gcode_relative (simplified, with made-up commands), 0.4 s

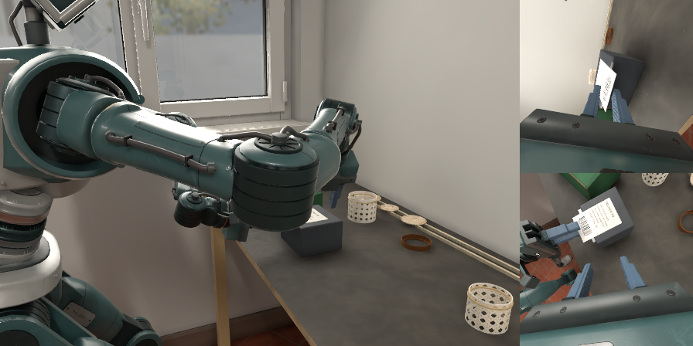R 474 -234 160, 18 42 -89, 91 -41 -1, 50. L 455 -106 83, 95 -17 -27, -26 5 -96, 22. Base. Camera -20 -832 454, 49 82 -29, 86 -52 -2

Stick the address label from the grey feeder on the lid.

T2 G91 G1 X0.7 Y-0.1 Z-0.5 A0.1 B-0.1 C0.0 S16.7
